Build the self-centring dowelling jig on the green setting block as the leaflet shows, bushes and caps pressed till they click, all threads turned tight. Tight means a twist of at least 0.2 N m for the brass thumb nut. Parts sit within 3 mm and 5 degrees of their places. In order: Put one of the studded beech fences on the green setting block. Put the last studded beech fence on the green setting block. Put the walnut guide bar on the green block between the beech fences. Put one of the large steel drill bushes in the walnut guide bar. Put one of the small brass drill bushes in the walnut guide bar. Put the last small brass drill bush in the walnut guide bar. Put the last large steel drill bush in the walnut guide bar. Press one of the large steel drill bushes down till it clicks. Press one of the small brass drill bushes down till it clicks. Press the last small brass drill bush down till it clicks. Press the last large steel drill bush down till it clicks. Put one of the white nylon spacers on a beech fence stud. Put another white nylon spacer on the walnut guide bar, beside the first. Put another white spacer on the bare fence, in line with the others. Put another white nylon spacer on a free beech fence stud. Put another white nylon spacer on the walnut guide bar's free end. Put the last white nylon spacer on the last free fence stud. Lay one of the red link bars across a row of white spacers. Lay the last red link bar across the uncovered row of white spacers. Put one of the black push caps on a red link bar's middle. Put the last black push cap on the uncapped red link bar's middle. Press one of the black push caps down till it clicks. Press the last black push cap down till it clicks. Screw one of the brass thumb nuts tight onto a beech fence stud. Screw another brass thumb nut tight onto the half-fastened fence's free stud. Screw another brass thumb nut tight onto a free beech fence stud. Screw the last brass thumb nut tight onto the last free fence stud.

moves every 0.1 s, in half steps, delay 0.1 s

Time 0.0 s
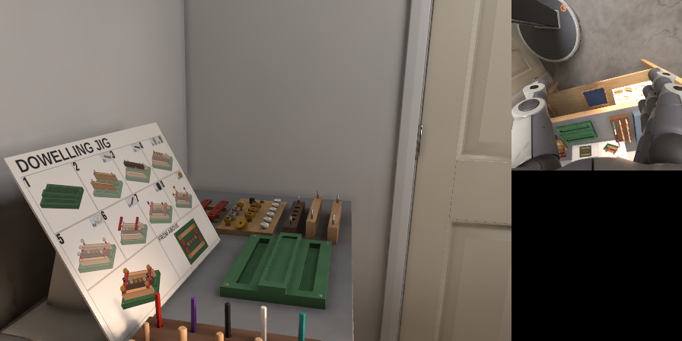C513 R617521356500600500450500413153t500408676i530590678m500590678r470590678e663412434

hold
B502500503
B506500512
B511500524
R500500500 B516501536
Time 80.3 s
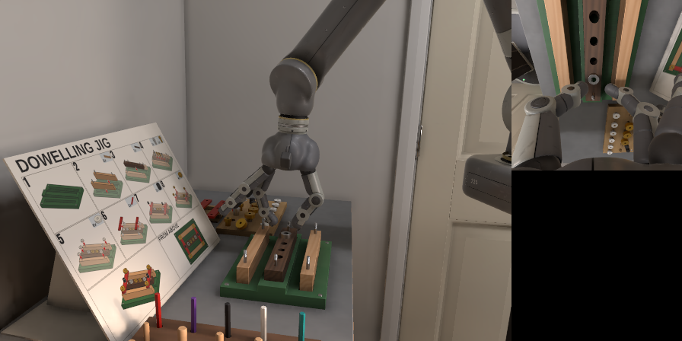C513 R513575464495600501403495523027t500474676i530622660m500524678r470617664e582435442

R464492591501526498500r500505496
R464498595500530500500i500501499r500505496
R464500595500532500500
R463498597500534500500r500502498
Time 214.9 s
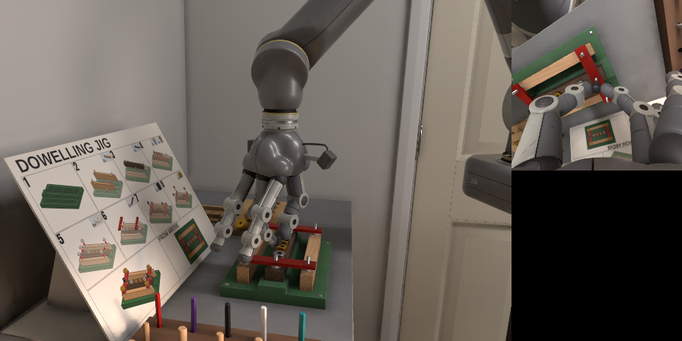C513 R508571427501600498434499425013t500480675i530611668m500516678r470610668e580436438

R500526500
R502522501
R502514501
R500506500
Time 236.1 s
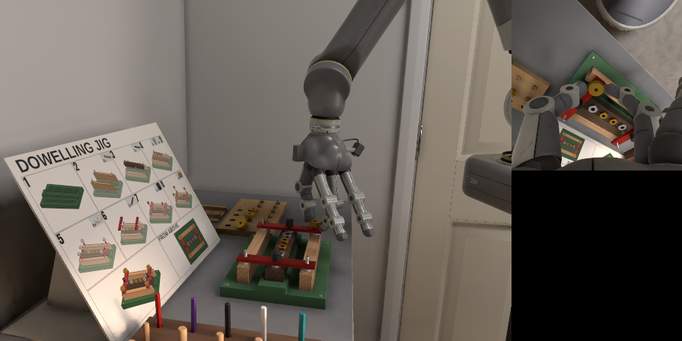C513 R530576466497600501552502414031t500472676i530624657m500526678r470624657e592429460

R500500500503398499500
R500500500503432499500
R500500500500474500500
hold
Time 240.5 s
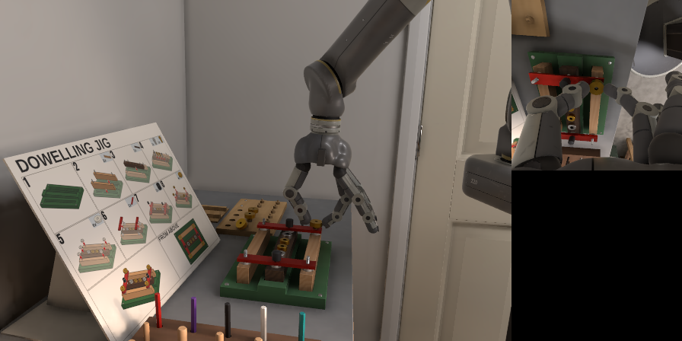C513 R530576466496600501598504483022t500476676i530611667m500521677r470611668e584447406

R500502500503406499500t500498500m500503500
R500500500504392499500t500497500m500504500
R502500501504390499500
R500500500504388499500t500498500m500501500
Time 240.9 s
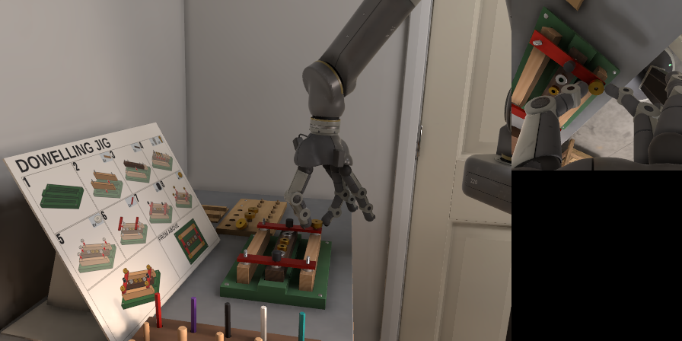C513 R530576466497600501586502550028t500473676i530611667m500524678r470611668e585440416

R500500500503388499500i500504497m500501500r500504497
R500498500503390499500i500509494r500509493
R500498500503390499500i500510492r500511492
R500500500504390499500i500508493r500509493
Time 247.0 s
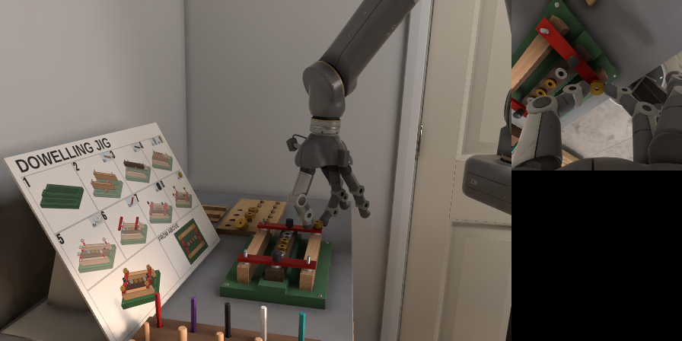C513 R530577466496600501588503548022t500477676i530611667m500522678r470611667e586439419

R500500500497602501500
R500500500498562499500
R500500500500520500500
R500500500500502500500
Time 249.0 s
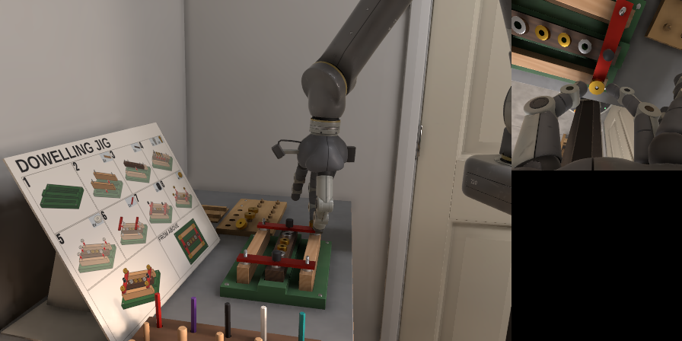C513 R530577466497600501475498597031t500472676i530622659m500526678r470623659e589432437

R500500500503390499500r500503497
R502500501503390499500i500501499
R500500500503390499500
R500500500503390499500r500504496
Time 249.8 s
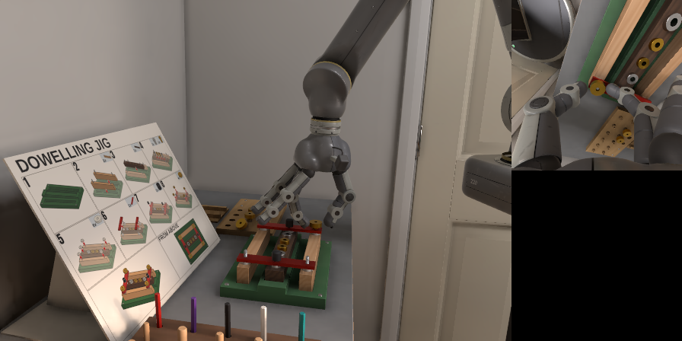C513 R530577466496600501404497471031t500472676i530622660m500526678r470622659e591429450

R499500502504390499500
R502500501504390499500
R503500499504390499500
R500500500503390499500e500498517
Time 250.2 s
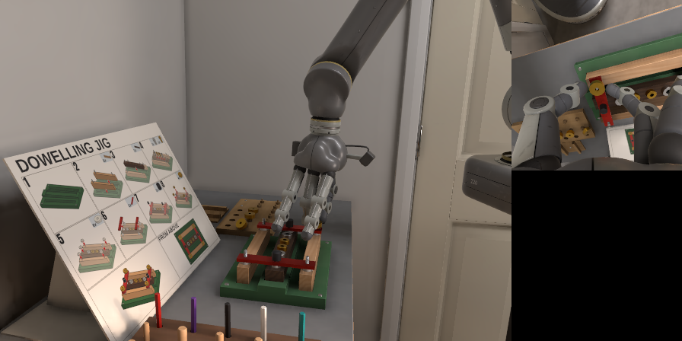C513 R530577466496600501470500405031t500472676i530622659m500526678r470622659e592429457

R500500500503390499500
R498500499504390499500
R500500500504390499500
R500500500504390499500
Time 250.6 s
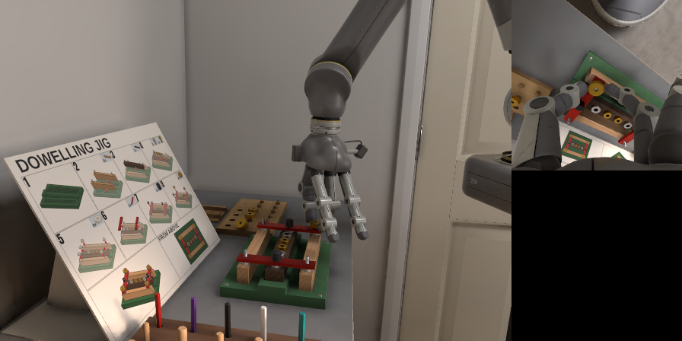C513 R530577466496600501543502410031t500472676i530622659m500526678r470622659e592429460

R500500500503398499500
R500500500503436499500
hold
hold
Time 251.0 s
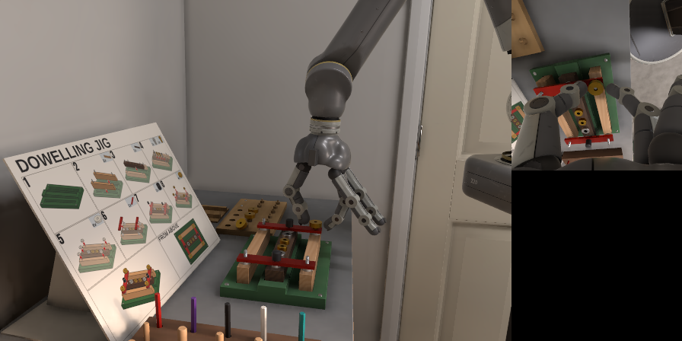C513 R530577467497600501591503459031t500472676i530622659m500526678r470622659e592429464

hold
Rt500505500i500502498m500495500r500503497
R500500500500504500500t500503499m500495498r500502498
R500500500500508500500t500504499i500499501m500494498r500499501
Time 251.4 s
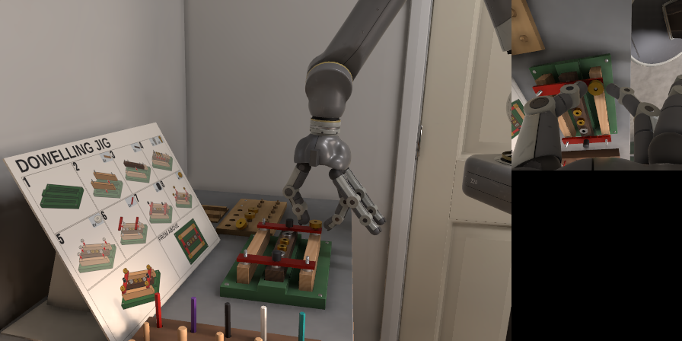C513 R530577466497600501591504459027t500474676i530622660m500524678r470622660e592429464

R500500500498516499500t500504499i500498502m500495499r500498502
R500500500497552501500i500497502r500497502
R500498500497592501500i500497502
R501498498496610501500r500498501
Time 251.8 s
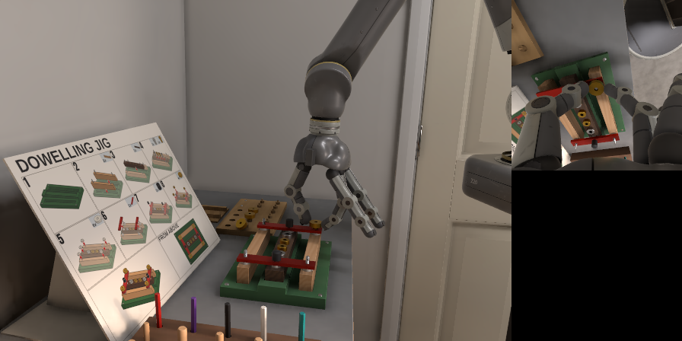C513 R530577467496600501581503442023t500475676i530619662m500522678r470619662e592429463

R500500500496610501500i500495504r500495503
R502500501496610501500i500494504r500493505
R502500501497612501500
R502500501497612501500m500496499
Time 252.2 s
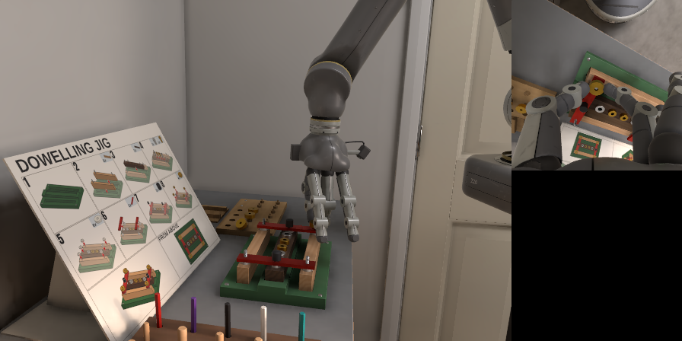C513 R530577466496600500510501400022t500476676i530614666m500521678r470614665e592429459

R500500500496610501500
R499500502496610501500e494502470
R500500500496610501500
R501500498496610501500
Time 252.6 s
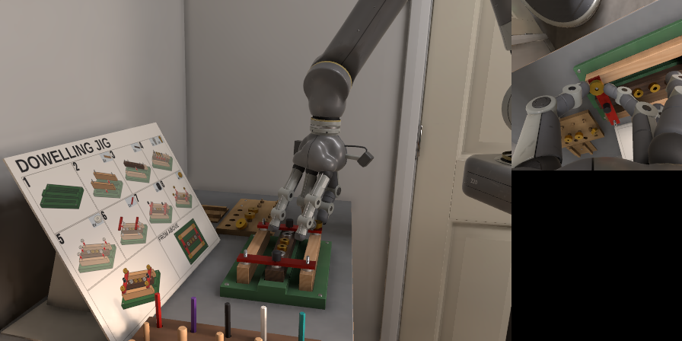C513 R530577467496600501431498428022t500476675i530611667m500521678r470610668e591429453

R502500501496610501500
R500500500496610501500
R500500500497610501500
R500500500497610501500
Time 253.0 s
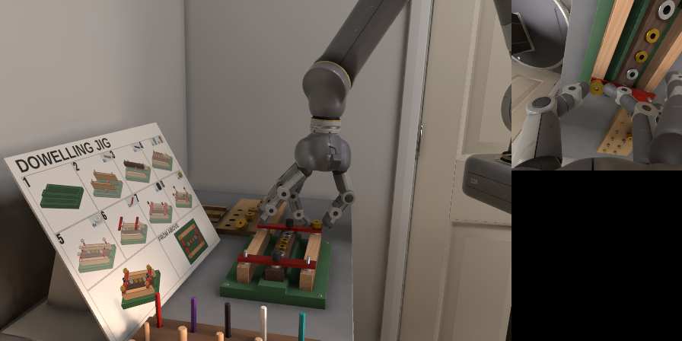C513 R530577466496600500400496506022t500476676i530611667m500521678r470610668e590429447

R500500500496610501500
R502500501496610501500
R500500500496610501500
R500500500496612501500e493512455
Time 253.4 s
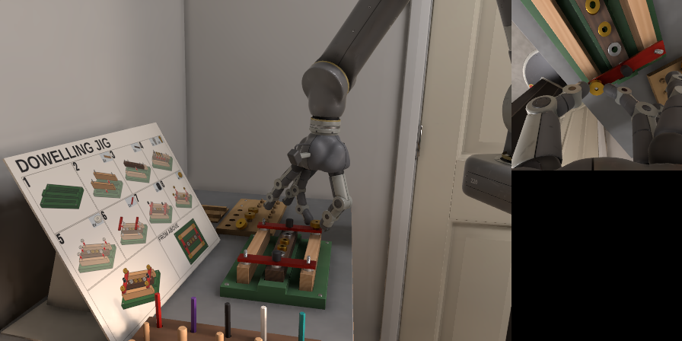C513 R530577467496600501439497579022t500476676i530611667m500521678r470610668e589431441

R500502500496612501500
R501500498497610501500
R503500499498610499500
R501502498496610501500
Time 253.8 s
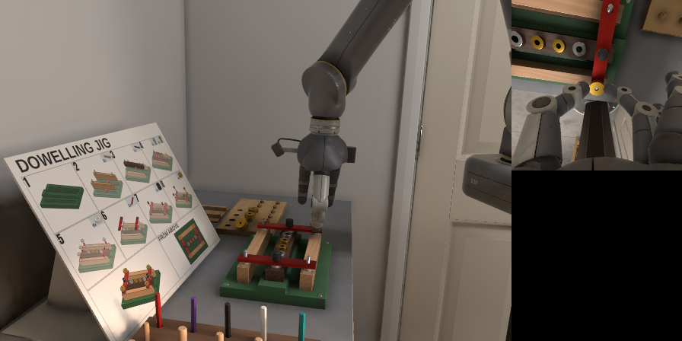C513 R530577467496600500521500598022t500476676i530611667m500521678r470610668e588433431

R500500500496610501500
R500500500496610501500
R500502500497610501500
R500500500498610499500
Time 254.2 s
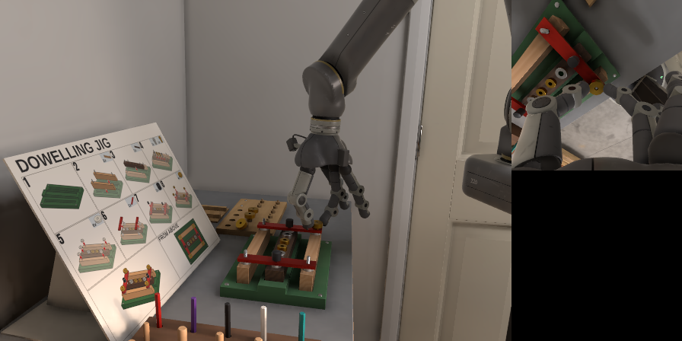C513 R530577467496600500588503548022t500476676i530611667m500521678r470610668e585439419

R500500500496602501500
R500500500497562501500
R500500500500520500500
hold
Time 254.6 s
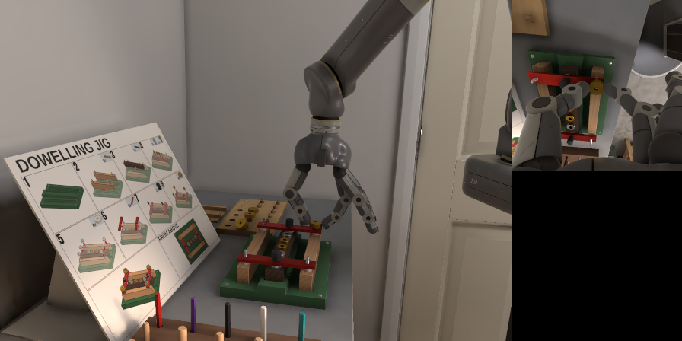C513 R530577466496600500598504480022t500476676i530611667m500521678r470610668e583446407

hold
R500500500500494500500i500499501m500497499
R500500500500480500500t500501500i500499500m500499500
R502500501503444499500t500499500i500500499m500501500
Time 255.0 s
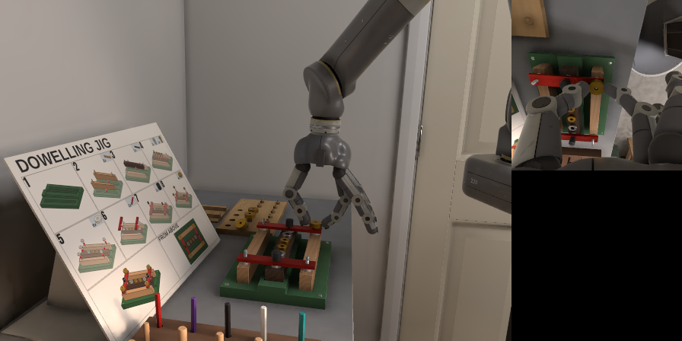C513 R530577466496600501598504481022t500476676i530611667m500521678r470610668e583447407

R502500501503408499500t500497500i500501500m500502500
R500500500503392499500t500496500m500504500
R500500500504388499500
R500500500504390499500
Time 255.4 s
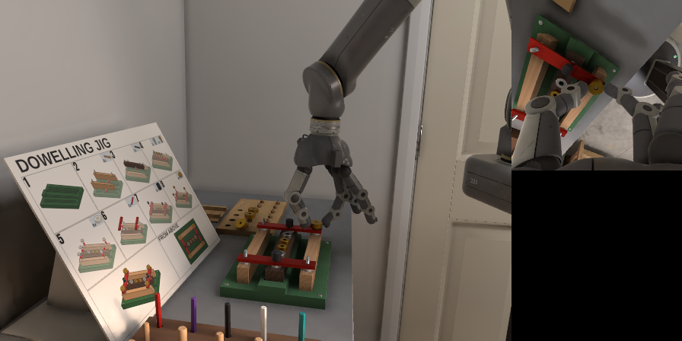C513 R530577467497600500591503541027t500473676i530612667m500523678r470610668e585440417

R500500500504390499500i500504496m500502500r500506496
R500498500503390499500i500509493r500510493
R500498500503390499500i500510492r500511492
R500500500504390499500i500508493r500508493
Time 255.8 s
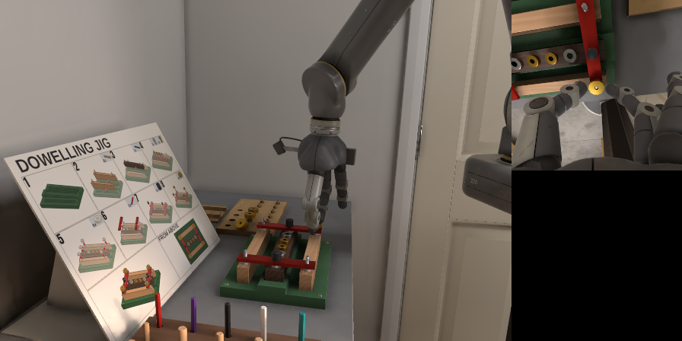C513 R530577466497600501528500596031t500472676i530615664m500526678r470615665e587434429

R500500500504390499500i500505496r500505496
R500500500503390499500r500503497
R500500500503390499500r500505496
R500500500503390499500
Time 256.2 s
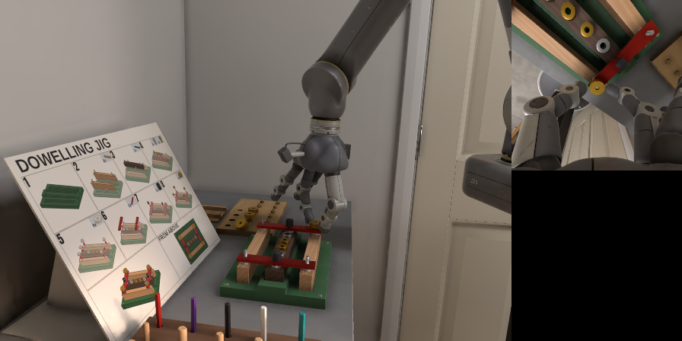C513 R530577466496600501445497584031t500472676i530625657m500526678r470621660e589431439

R500498500504390499500r500503497
R502500501504390499500
R502500501503390499500
R500500500503390499500
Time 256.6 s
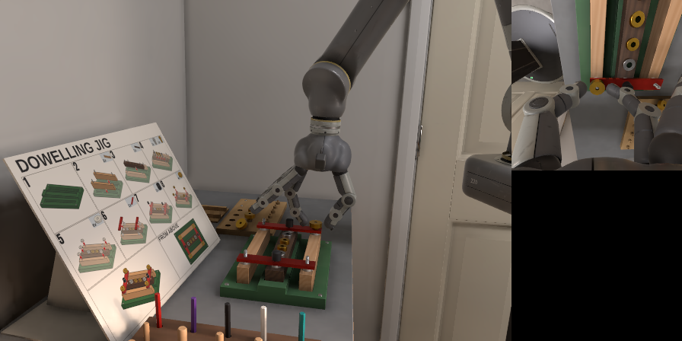C513 R530577466496600501401496513031t500472676i530624657m500526678r470625657e590429447

R500500500504390499500i500500499
R500500500504392499500
R500500500504392499500i500501499
R499500502503390499500i500503497
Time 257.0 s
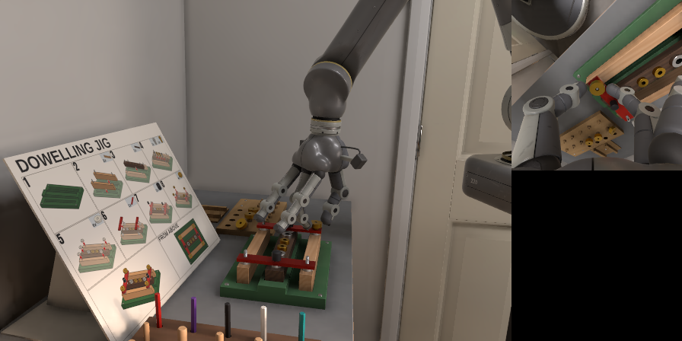C513 R530577466496600501425498434031t500472676i530622660m500526678r470625657e591429453

R500500500503390497500i500503497
R500500500504390499500i500505496
R500500500504390499500i500503497e503500516
R500500500504390499500
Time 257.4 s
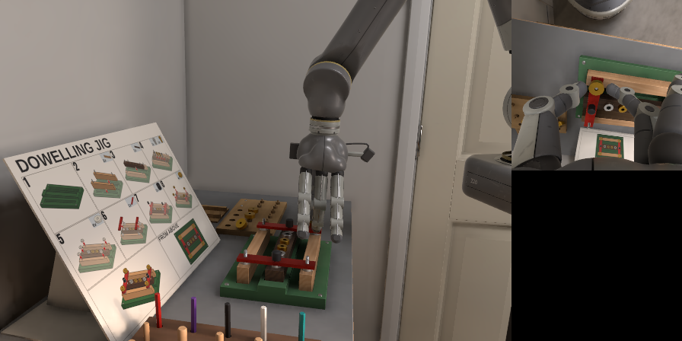C513 R530577466496600501512501401031t500472676i530621660m500526678r470625657e592429459

R500500500503390499500i500504496
R500500500503390499500
R500500500504398499500i500505496
R500500500502436501500i500505496
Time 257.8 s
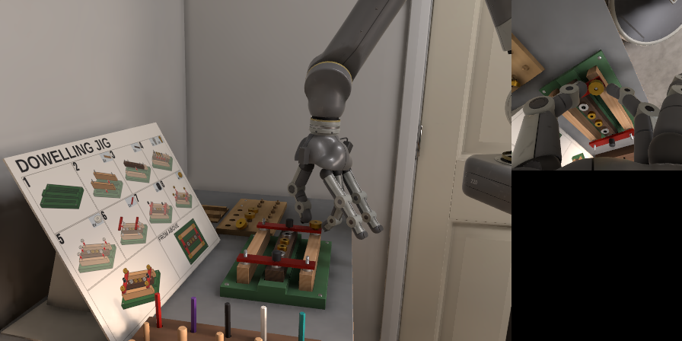C513 R530577466497600501577503436031t500472676i530621660m500526678r470625657e592429463

hold
Ri500501499
hold
Rt500504500m500495500
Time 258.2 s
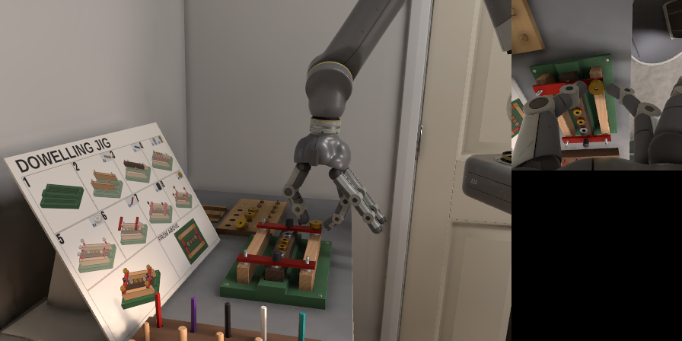C513 R530577466496600500592504460031t500472676i530624658m500526678r470625657e592429465

R500500500500502500500t500505500
R500500500500504500500t500505500m500495500
R500500500500506500500t500501500i500501499m500497499r500499501
R500500500500516500500t500502499i500498502m500496498r500494505
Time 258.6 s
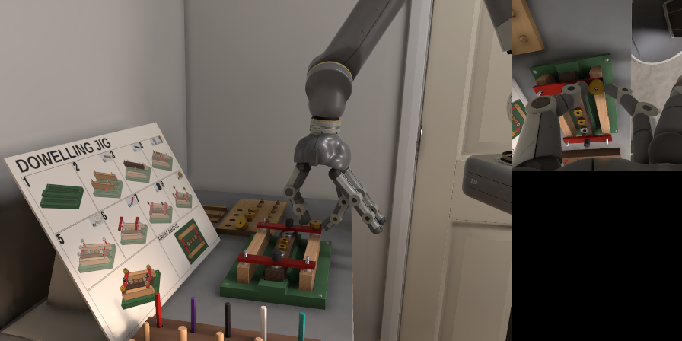C513 R530577466496600500591504458025t500475676i530624658m500522678r470625657e592429465

R502500501498552499500t500504499i500496503m500494498r500493506
R500500500498590499500i500496504r500493506
R500500500497606501500i500497503m500496499r500492506
R500500500496608501500
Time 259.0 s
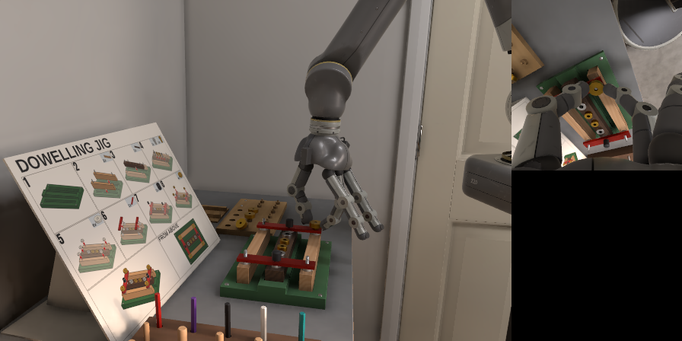C513 R530577466497600501568503427022t500476676i530618663m500520678r470619662e592429462

R500500500496610501500i500499501r500495503
R500500500496610501500r500497502
R500500500497608501500e498500470
R500500500497608501500
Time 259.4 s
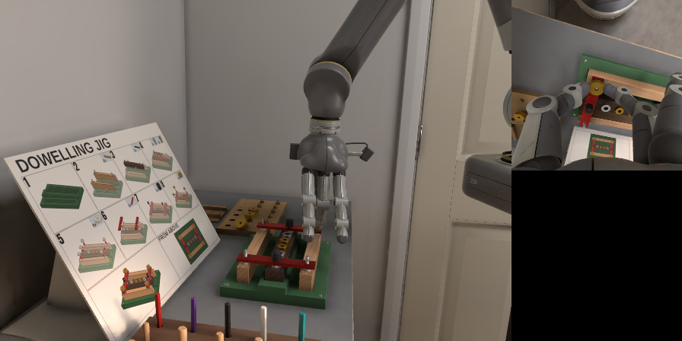C513 R530577466496600500490500401021t500476676i530617664m500521678r470612667e591429458

R500500500496608501500
R502500501496608501500
R502500501496610501500
R500500500496610501500
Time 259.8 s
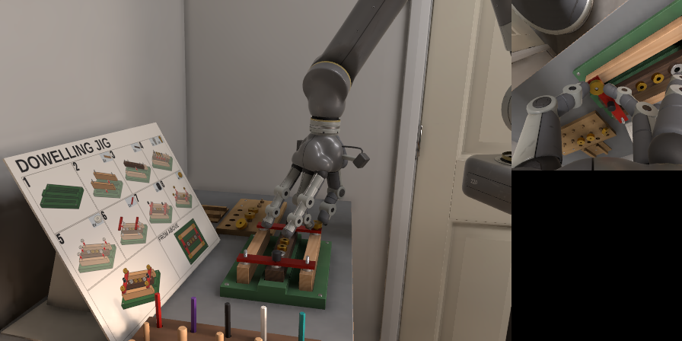C513 R530577466496600501419497441022t500477676i530617664m500521678r470611667e591429452

R500500500496608501500
R500500500497608501500
R500500500497608501500
R502500501496608501500e494506464
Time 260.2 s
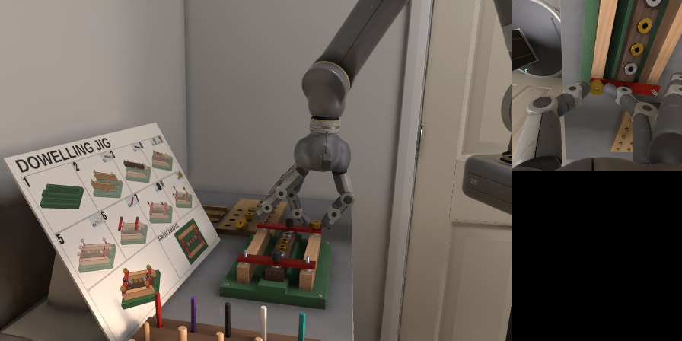C513 R530577466496600501405496532022t500477676i530617664m500521678r470611667e590430445

R502500501496608501500
R501500498496608501500
R500500500497608501500
R502500501498608499500
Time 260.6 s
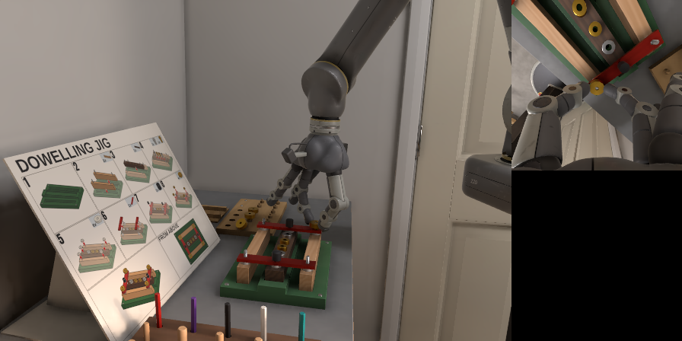C513 R530577466496600500451498587022t500477676i530617664m500522678r470611667e589431439

R501500498496610501500
R501502498496602501500
R500502500497562501500
hold
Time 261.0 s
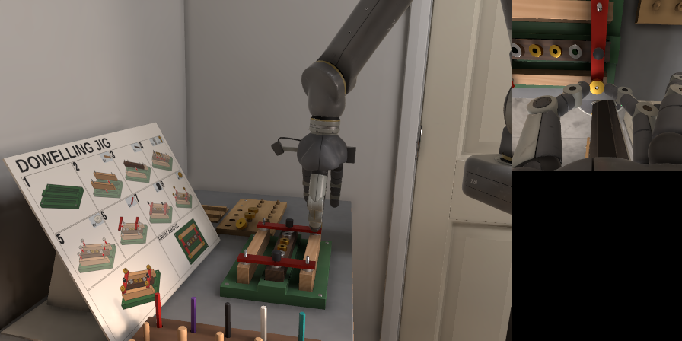C513 R530577466497600500537501593022t500477676i530617664m500522678r470611667e587434429

hold
R500500500
Rt500501499m500496499
R500502500501494498500t500501500m500499500
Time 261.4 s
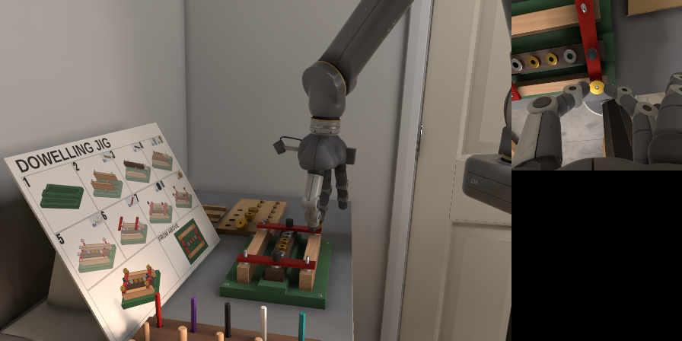C513 R530577466496600500539501592022t500477676i530617664m500522678r470611667e587434429

R499502502501484498500t500499500m500501500
R499504502502458501500t500498500m500502500
R500504500502430501500t500496500m500504500
R499502502503420499500
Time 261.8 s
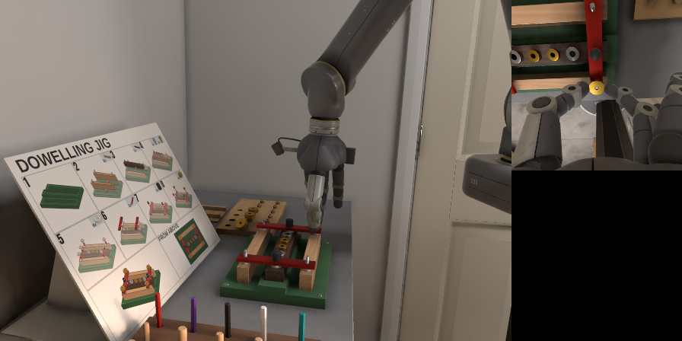C513 R530577466496600501524500597025t500475676i530617664m500523678r470611667e587434431

R497502501503424499500r500501499
R498500499502454501500i500504497r500507495
R500500500500486500500i500506495r500510493
Rr500510492
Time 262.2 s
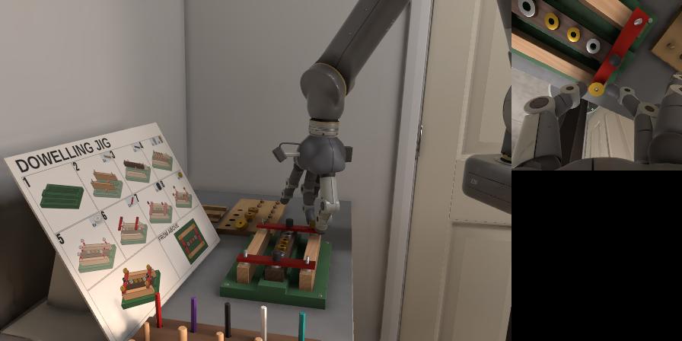C513 R529577467496600501473498596030t500472676i530617664m500526678r470613666e588432437

Ri500505495r500506495
Rt500504500i500504497m500496500r500504496
Rt500505500m500495500
Rm500495500
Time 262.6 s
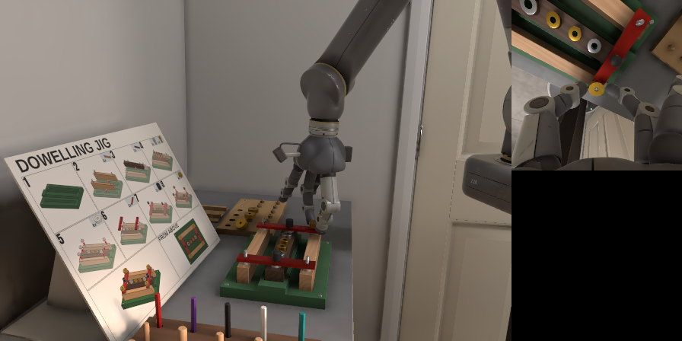C513 R530578467497600500472499596030t500473676i530621660m500525678r470623658e587432437

Rt500505500m500495500
R502500501t500513495i500498502m500479492r500497503
Rt500526488i500493506m500460479r500494505
Rt500531484m500454472r500493506
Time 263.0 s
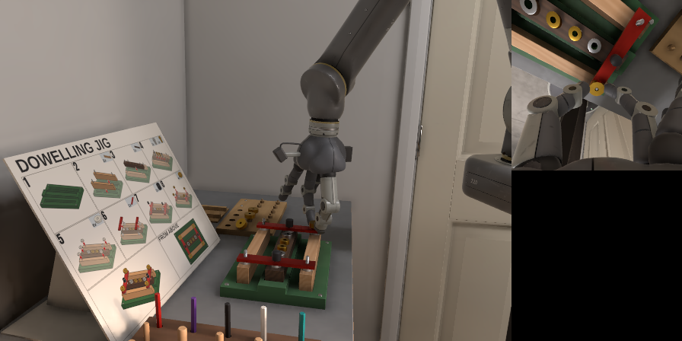C513 R530577467497600500472499596021t500477676i530624657m500521678r470624657e587432437

R500500500t500527487i500492506m500459477r500492506
Ri500492506m500460478r500492506
R500500500500508500500t500526488i500492506m500461479r500492506
R500500500500522500500t500525489i500492505m500462480r500492505
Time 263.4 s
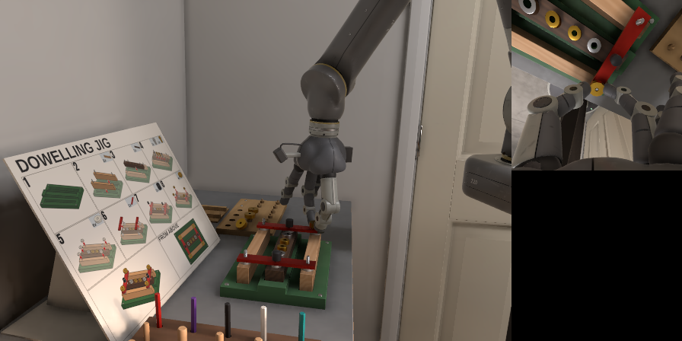C513 R530578467497600501473498596018t500478675i530614666m500520677r470614665e587432436

R501498498497546501500i500492505r500492505
R501500498497566501500i500492505r500492505
R500500500497576501500t500524490i500492505m500463481r500492505
R500498500497578501500i500493504r500492504
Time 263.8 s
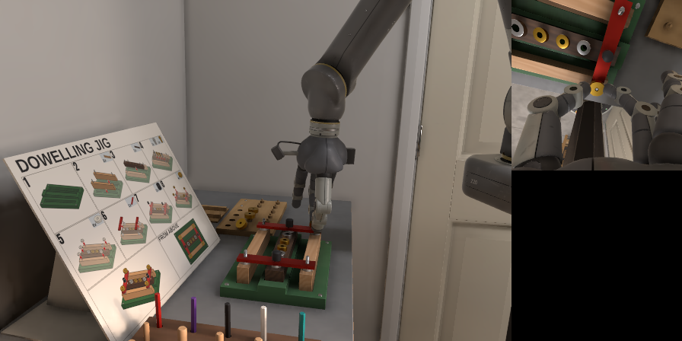C513 R530578467496600501505499600018t500478675i530605671m500520677r470605671e587433433

R502500501496576501500
R500500500496572501500m500464482r500495502
R499500502498560499500t500524490i500498500r500496502
R499500502500542500500t500523490m500465483
